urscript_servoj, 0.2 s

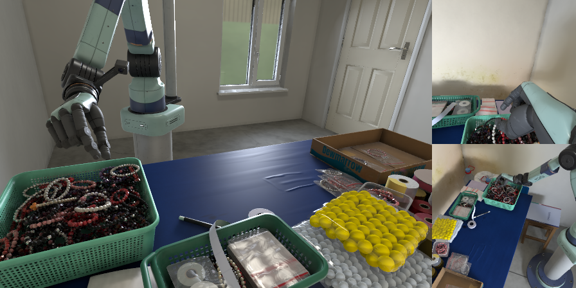R joints -28 37 -11 104 -39 -41 61, 601 320 176, 24 63 -74, 86 22 47, 8, tips 15 30 124, 15 63 126, 6 43 74, -10 40 66, -21 39 59. Camera 912 659 377, -86 -33 -39, -37 93 4
servoj([-0.4803, 0.6543, -0.1885, 1.8165, -0.6722, -0.7198, 1.0669])
rq_move(234)
set_thumb([0.015, 0.030, 0.124])
set_index([0.015, 0.063, 0.126])
set_middle([0.006, 0.043, 0.074])
set_ring([-0.010, 0.040, 0.066])
set_little([-0.021, 0.039, 0.059])

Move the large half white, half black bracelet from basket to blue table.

servoj([-0.4355, 0.7756, -0.1887, 1.6940, -0.6925, -0.7804, 1.0510])
set_little([-0.021, 0.040, 0.059])
